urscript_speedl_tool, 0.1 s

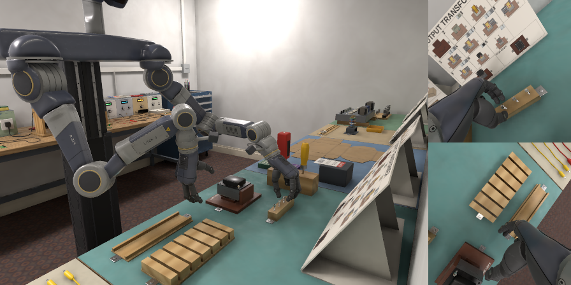R -36 357 829, 43 71 56, -43 71 -56, 88, tips 15 -5 124, 24 98 125, 6 99 126, -10 41 66, -21 39 59. L 234 425 886, 0 100 0, -79 0 61, 22, tips 15 -28 125, 24 -65 126, 6 -66 126, -10 -40 66, -21 -39 60. Base. Camera 479, 0 25 97, 100 2 0

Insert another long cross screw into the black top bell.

speedl(in_tool([0.000, 0.000, 0.000, 0.00, 0.00, 0.00]), a=5) # right
rq_move(21) # right
set_thumb([0.000, 0.000, 0.000]) # right
set_index([0.000, 0.000, 0.000]) # right
set_middle([0.000, 0.000, 0.000]) # right
set_ring([0.000, 0.000, 0.000]) # right
set_little([0.000, 0.000, 0.000]) # right
speedl(in_tool([0.000, 0.000, 0.000, 0.00, 0.00, 0.00]), a=5) # left
rq_move(226) # left
set_thumb([0.000, -0.030, 0.000]) # left
set_index([0.000, 0.030, 0.000]) # left
set_middle([0.000, 0.030, 0.000]) # left
set_ring([0.000, 0.000, 0.000]) # left
set_little([0.000, 0.000, 0.000]) # left
set_base([0.000, 0.000, 0.00])
